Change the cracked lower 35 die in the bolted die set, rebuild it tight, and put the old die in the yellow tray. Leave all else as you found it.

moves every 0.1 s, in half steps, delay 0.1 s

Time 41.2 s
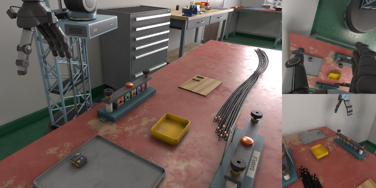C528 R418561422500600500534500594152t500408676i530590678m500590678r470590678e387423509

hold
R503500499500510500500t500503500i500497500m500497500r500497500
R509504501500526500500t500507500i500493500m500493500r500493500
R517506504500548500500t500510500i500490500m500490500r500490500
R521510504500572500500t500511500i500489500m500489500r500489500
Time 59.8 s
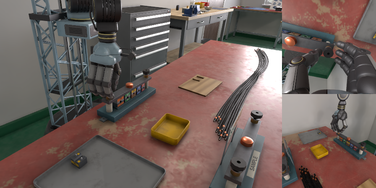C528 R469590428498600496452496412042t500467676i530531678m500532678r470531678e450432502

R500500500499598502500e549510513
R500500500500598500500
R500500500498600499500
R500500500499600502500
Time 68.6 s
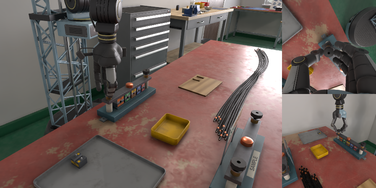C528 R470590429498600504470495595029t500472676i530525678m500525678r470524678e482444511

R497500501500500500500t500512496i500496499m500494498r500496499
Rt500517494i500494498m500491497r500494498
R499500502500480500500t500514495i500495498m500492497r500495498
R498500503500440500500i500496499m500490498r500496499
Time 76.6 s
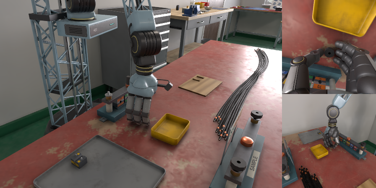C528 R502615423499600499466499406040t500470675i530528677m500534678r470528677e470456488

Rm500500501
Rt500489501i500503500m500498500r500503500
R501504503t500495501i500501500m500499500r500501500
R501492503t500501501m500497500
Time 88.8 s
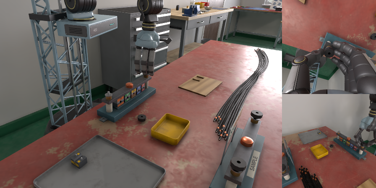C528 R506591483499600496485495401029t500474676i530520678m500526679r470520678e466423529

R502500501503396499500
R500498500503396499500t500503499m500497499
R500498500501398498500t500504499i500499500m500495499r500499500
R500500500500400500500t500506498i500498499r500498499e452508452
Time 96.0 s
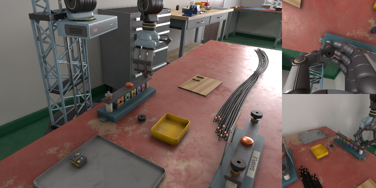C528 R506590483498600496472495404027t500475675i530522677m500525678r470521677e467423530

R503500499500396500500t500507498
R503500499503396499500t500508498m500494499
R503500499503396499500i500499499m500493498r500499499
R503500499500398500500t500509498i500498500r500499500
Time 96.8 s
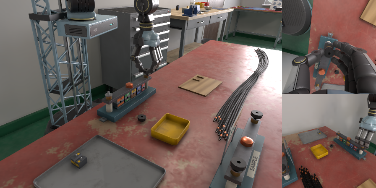C528 R505590483504600498595496470027t500475676i530520677m500525678r470519677e449424513

R506500502501398498500t500505499i500502500
R504500501502398501500m500496499r500502500
R504500501500398500500r500501500
R506500502501398498500e455528449
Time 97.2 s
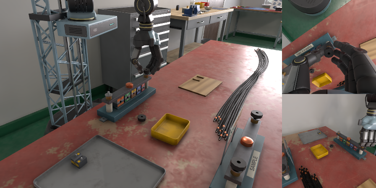C528 R505590483503600502589497545027t500473676i530522677m500524678r470520677e440428503

R503500502501398498500t500507498
R504500501500398500500
R505500503500398500500
R503500502500398500500e464538453
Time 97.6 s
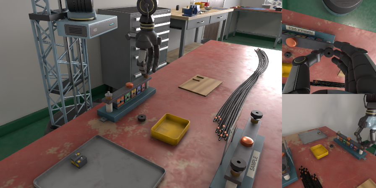C528 R505590483501600504534496594027t500473676i530522677m500524678r470521677e431433493

R503500502501400498500i500499500
R503500502501402498500
R503500502500402500500
R503500502500402500500t500506498
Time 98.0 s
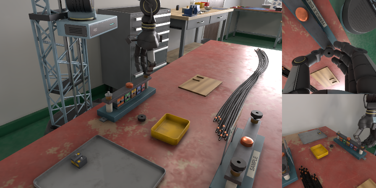C528 R505590483498600504460496592027t500474676i530522677m500524678r470521677e424441484

R503500502500404500500t500503499m500498499e476538467
R503500502500406500500t500499500i500501500m500499500
R503500502500436500500m500499500r500501500
R501500503500508500500t500498500i500502500m500500499
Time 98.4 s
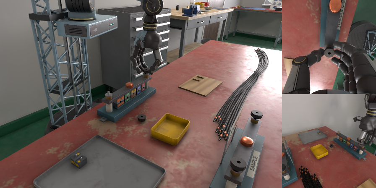C528 R506590483496600502410496543028t500474676i530521677m500526678r470521677e419449477

R502500501500568500500t500498500i500502500m500500499r500502500e514478519
R502500501500592500500t500497500i500503500m500502500r500503500
R500498500500596500500t500494500i500506500m500506500r500507500
R500498500500596500500t500494500i500507501m500506500r500508501e522466531
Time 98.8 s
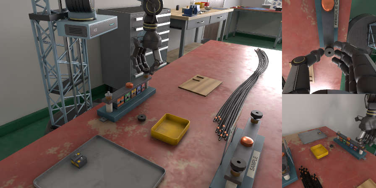C528 R506590483497600503429495570032t500472676i530524677m500527678r470522677e421445480

R500500500500598500500m500504500r500507501
R498500499500598500500i500504501m500501500
R499498502500596500500
R499498502500596500500r500502500e528470537
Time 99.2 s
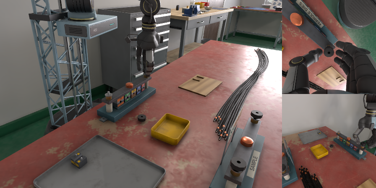C528 R506590483499600504495496600043t500466676i530530678m500532678r470530678e427438488

R500500500500596500500r500501500
R500500500500596500500
R500500500500598500500
R500500500500600500500
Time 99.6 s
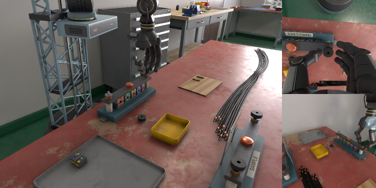C528 R506590483502600503563496577043t500466676i530531678m500532678r470531678e434431497

R500500500500600500500
R499498502500600500500e539480542
R499498502500600500500
R498500499499602502500
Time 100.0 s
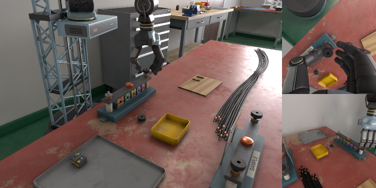C528 R506590483504600501599496512043t500466676i530531678m500532678r470531678e443426507

R500500500499602502500
R500500500498600499500
R497500501498600499500
R499500502500600500500e540496538
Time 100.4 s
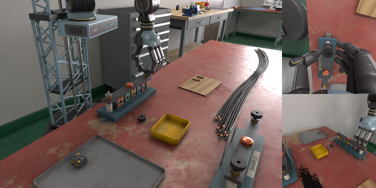C528 R506590482504600497579496439043t500466676i530531678m500532678r470531678e453423517

R502500501499600502500
R498500499499602502500
R500498500500604500500
R500498500500606500500
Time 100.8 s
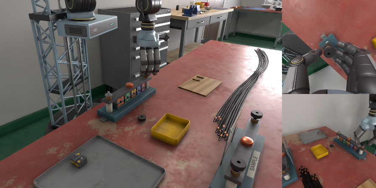C528 R506590483500600496514496401043t500466676i530531678m500532678r470531678e462422525

R500500500497606501500e539504535
R500500500497606501500
R498500499499606502500
R500500500500606500500
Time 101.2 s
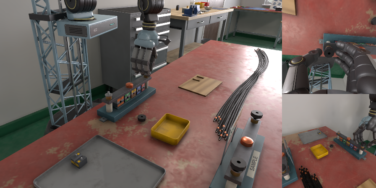C528 R506590483497600496438496422043t500466676i530531678m500532678r470531678e470423533

R501502503500608500500
R500500500497610501500
R500500500497610501500
R500500500499610502500t500503500i500497500m500497500r500497500e531512525
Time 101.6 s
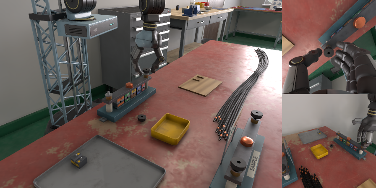C528 R506590483496600500400496493043t500466676i530531678m500532678r470531678e479425540

R498500499500612500500t500505500i500495500m500495500r500495500
R498500499498610499500t500505500
R499500502497608501500t500505500i500495500m500495500r500495500
R499500502500590500500t500505500i500496500m500495500r500496500
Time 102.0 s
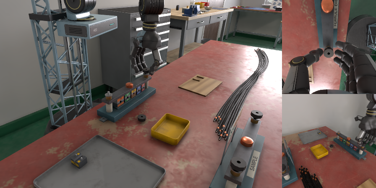C528 R506590483497600503429496570035t500470676i530527678m500528678r470528678e485428546

R500500500500548500500t500502499i500499500m500499500r500499500
Rt500509497i500497499m500497499r500497499
Rt500515495i500494498m500495498r500494498
Rt500516494i500493497m500494497r500493497
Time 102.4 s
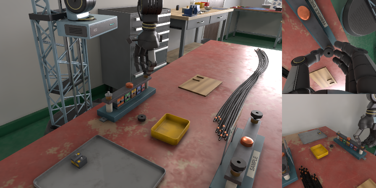C528 R506590483498600504464496593030t500472676i530524678m500525678r470524678e489430550

R499500502500482500500t500516494m500494498
R498500503502440501500t500515495i500495499m500491498r500495499
R498498503502406501500i500497500r500497500
R498498503502392501500t500513496
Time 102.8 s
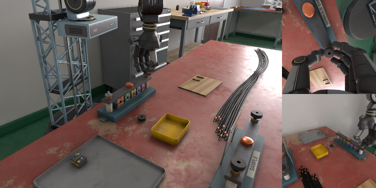C528 R506590482497600503446496584027t500475675i530518675m500525677r470518675e488430548

R497500505503386499500t500511497i500501501m500491498r500501501
R496500502503384499500t500509497i500502501m500493498r500502501e456480464
R496500502500386500500t500506498i500504501m500495499r500504501
R496500502500386500500t500505498m500496499
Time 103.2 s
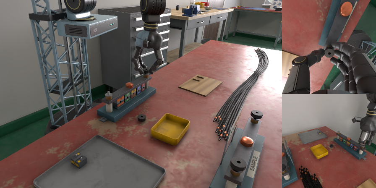C528 R506590483495600501402495517027t500475675i530517676m500525678r470517676e481427542

R497500501502386501500t500504499i500503501r500503501
R498500499503388499500t500505499m500495499
R498500499501390498500t500507498
R498500499501390498500t500508498i500499500m500494499r500499500
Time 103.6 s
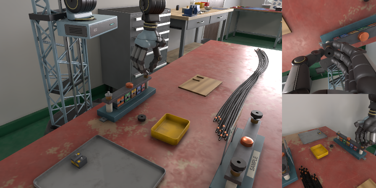C528 R506590483496600498421495439027t500474675i530520677m500525678r470520677e473424536

R500500500500390500500e454492460
R501500498500392500500
R501500498501394498500t500506498
R501500498501396498500t500505499i500501500m500495499
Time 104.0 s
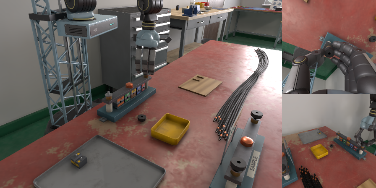C528 R506590483499600495490495401027t500475675i530519677m500525678r470519677e465422528

R501500498500396500500t500504499r500501500
R504500498500396500500
R504500498503396499500t500504499i500501500r500502500
R504500498503396499500
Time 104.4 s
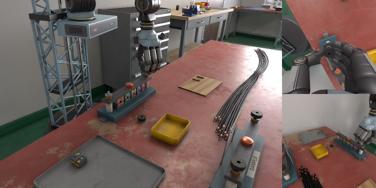C528 R506590483502600496562496422028t500474676i530520677m500525678r470520677e456422520

R503500499501396498500
R503500499501396498500t500506498
R503500499501394498500t500507498i500499500r500499500e450518448
R504500501501394498500
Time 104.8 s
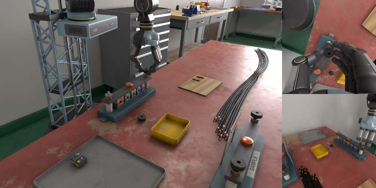C528 R505590483504600500599496487028t500474676i530521677m500525678r470521677e446424511

R504500501498396499500
R504500501498396499500e455526452
R506500502501396498500
R506500499501398498500t500513496i500497499m500493498r500497499
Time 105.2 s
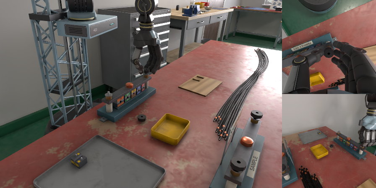C528 R505590483503600502579497561028t500473676i530520677m500524678r470520677e437429500

R506500502501398498500t500521492i500493498m500489497r500493498
R506500502500398500500t500523491i500492497m500488496r500492497
R506500502500400500500i500494498m500488496
R507498504500400500500t500519493m500487496r500497499e467536459
